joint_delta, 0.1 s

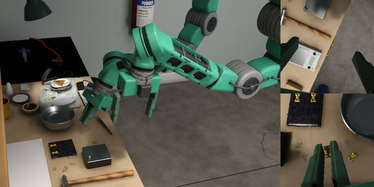R joints -26 3 32 69 148 87 -16, 578 21 46, 51 13 -85, 28 -96 2, 13. L joints 4 -17 87 52 117 159 -153, 480 248 219, 10 -9 -99, -99 -13 -9, 104. Torso joints 242. Base. Camera 807 1116 839, -32 -80 -51, -94 34 6

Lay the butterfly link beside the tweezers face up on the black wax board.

R459590455421449451650488 L500500500500500501500500 B500500500
